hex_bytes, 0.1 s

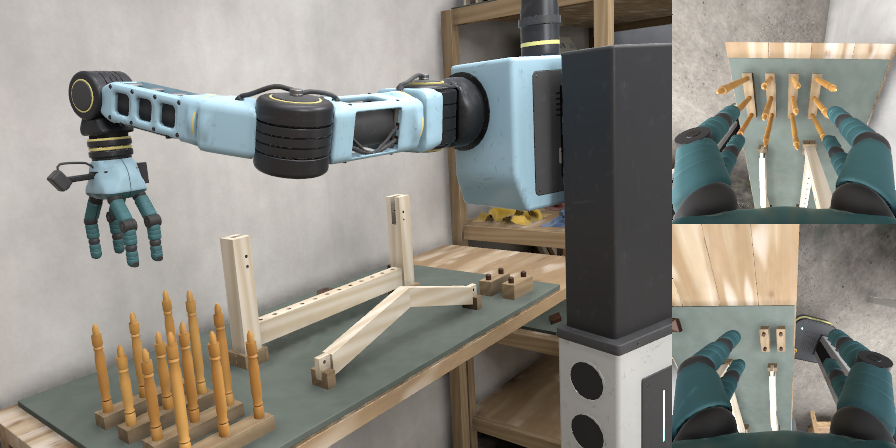R 487 173 1545, 0 100 -1, 73 0 -69, 91, tips 19 -53 131, 19 54 132, -19 54 132, -19 -54 132. L -320 178 897, 0 100 0, -73 0 69, 91, tips 19 53 131, 19 -54 131, -19 -54 131, -19 54 131. Base. Camera 485, -1 18 98, 100 8 0

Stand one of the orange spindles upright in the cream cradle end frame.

8008008008008008005CF80082280B8007D080B8007D080B80083080B7E48118188008008005D18007DE7FF8008247FF8008257FF8007DB7FF800800800
